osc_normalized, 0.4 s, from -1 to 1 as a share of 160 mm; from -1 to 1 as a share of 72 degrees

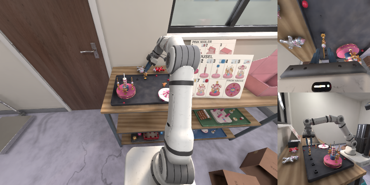R 682 61 111, 0 47 -88, -100 0 0, 26. Base. Camera 5 147 518, 71 -3 -71, -4 -100 0

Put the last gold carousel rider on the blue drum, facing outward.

[0.001, 0.000, -0.002, 0.000, 0.000, 0.000, 1.00, 0.000, 0.000, 0.000]
